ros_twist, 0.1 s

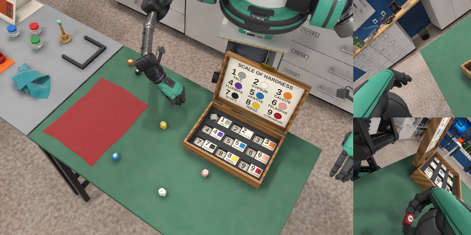R 324 -238 37, 1 0 -100, 4 100 0, 19, tips 15 27 124, 23 63 125, 6 60 124, -10 40 62, -21 40 55. L 502 346 233, 1 0 -100, -98 18 -1, 96, tips 15 12 123, 21 -106 124, 4 -106 125, -13 -107 122, -28 -104 102. Base. Camera 1065 26 1122, -51 -18 -84, -33 95 0

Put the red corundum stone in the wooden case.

right_twist: {linear: {x: 0.090, y: 0.158, z: 0.104}, angular: {x: 0.04, y: 0.01, z: 0.00}}
right_gripper: {position: 0.004}
right_thumb: {thumb_x: 0.000, thumb_y: 0.014, thumb_z: 0.001}
right_index: {index_x: 0.000, index_y: 0.000, index_z: 0.000}
right_middle: {middle_x: 0.000, middle_y: 0.000, middle_z: 0.000}
right_ring: {ring_x: 0.000, ring_y: 0.000, ring_z: -0.018}
right_little: {little_x: -0.007, little_y: 0.000, little_z: -0.012}
left_twist: {linear: {x: 0.000, y: 0.000, z: 0.000}, angular: {x: 0.00, y: 0.00, z: 0.00}}
left_gripper: {position: 0.096}
left_thumb: {thumb_x: 0.000, thumb_y: 0.000, thumb_z: 0.000}
left_index: {index_x: 0.000, index_y: 0.000, index_z: 0.000}
left_middle: {middle_x: 0.000, middle_y: 0.000, middle_z: 0.000}
left_ring: {ring_x: 0.000, ring_y: 0.000, ring_z: 0.000}
left_little: {little_x: 0.000, little_y: 0.000, little_z: 0.000}
cmd_vel: {linear: {x: 0.000, y: 0.000}, angular: {z: 0.00}}
